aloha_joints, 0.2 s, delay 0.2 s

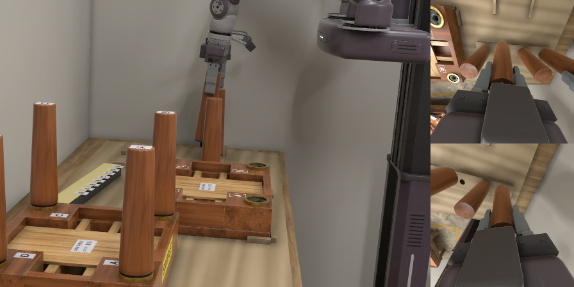R joints -5 34 38 88 0 20 -19, 439 -156 1082, 1 0 -100, 41 -91 0, 45. L joints -24 54 -1 110 -5 12 22, 440 27 1092, 9 -2 -100, -12 -99 1, 45. Torso joints 976. Base. Camera 344 2016 1391, 4 -97 -22, -100 -5 6
[-0.414, 0.934, -0.018, 1.918, -0.093, 0.212, 0.388, 0.48, -0.087, 0.588, 0.663, 1.538, 0.005, 0.343, -0.338, 0.47, 0.976, 0.000, 0.000, 0.000]

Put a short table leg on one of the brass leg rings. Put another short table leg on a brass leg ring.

[-0.322, 0.832, 0.006, 1.910, -0.341, 0.253, 1.131, 0.32, -0.150, 0.632, 0.597, 1.448, -0.012, 0.434, -0.905, 0.32, 0.976, 0.000, 0.000, 0.000]
